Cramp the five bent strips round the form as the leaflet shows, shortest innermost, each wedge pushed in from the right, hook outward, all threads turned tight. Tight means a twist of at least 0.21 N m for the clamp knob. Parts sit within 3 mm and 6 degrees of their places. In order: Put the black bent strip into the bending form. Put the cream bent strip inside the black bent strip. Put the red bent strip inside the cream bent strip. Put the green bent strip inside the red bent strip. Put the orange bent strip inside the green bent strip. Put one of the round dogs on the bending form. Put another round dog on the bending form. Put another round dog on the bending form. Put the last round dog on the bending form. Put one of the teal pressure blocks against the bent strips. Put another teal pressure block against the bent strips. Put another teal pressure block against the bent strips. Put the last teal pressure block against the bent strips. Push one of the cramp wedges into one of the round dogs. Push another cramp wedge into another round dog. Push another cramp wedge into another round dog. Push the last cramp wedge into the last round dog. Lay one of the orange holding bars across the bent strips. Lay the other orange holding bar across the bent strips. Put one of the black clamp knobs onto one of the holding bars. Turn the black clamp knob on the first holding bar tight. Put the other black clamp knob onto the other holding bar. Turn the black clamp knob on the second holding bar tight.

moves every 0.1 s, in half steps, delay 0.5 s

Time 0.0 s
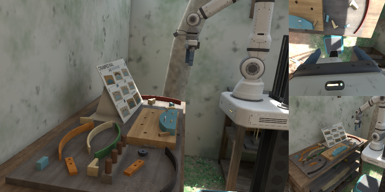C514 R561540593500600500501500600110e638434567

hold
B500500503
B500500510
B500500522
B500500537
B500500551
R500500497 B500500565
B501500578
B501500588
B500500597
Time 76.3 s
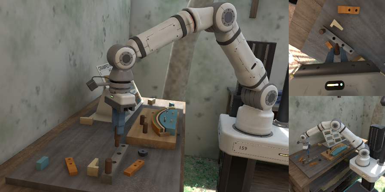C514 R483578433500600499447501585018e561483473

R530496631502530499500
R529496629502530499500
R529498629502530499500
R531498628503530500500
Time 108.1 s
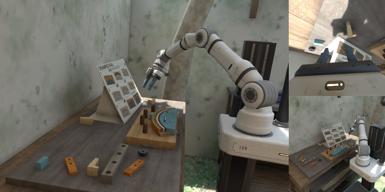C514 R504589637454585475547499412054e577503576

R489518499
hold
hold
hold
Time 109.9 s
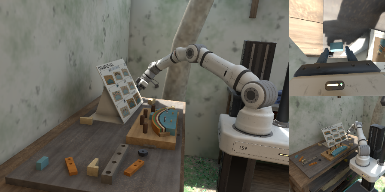C514 R484606647442581491516500401054e568523582

R500500500500500500460
R498500501500500500460
R500500500500500500490
R502500499500500500490
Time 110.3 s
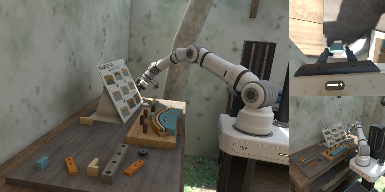C514 R484606647442581491516500401054e568524582

R500496500500500500490
R500480500
R502460499
R511448494
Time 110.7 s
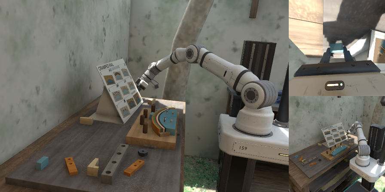C514 R484606647442581491516500401039e568524582

R527448492500502500500
R556454484500508500500
R585464472499514498500
R597474448499518498500
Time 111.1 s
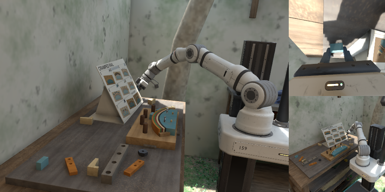C514 R484605647442581491516500401039e568523582

R595486427500520500500
R584496410500520500500
R577504400499520498500
R567514397499520498500
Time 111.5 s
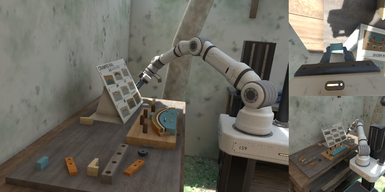C514 R490595646441580492513500401039e573511578

R561522402499520498500
R547532421499514498500
R534540443499508498500
R517548469
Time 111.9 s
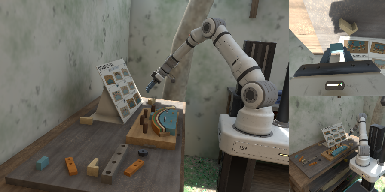C514 R509591632440580501498500400039e584488567

R506550488500502500500
R499542498
R498528501
R500514500
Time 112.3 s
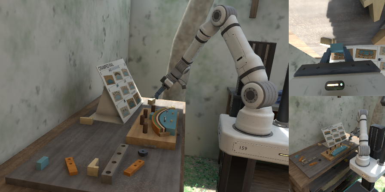C514 R522595613441581509485500401039e590476556

hold
hold
R500500500
hold
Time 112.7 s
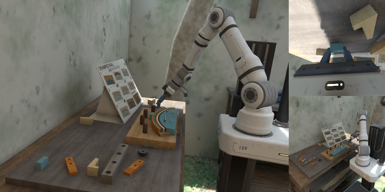C514 R525605609442581510483500401039e587479559

hold
hold
R500500500500500500515
hold
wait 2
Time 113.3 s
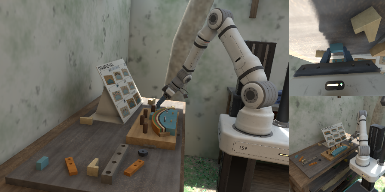C514 R525606609442581510483500402039e587480560

hold
R500488500
R500474500500498500500
R500466497500486497500
R501468494501470494500
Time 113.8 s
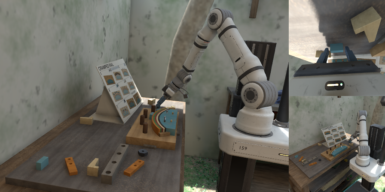C514 R525606609442581510483499402054e587480560

R501476492500446490500
R504486489501422484500
R508494491504412482500
R510496493507412482500
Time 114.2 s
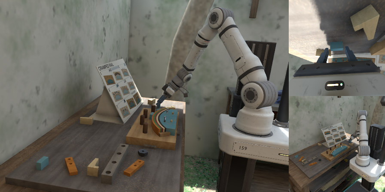C514 R525604609442581510483500401054e588479558

R510494493511414484500
R509494495512416486500
R508496497513418487500
R507496500514418489500
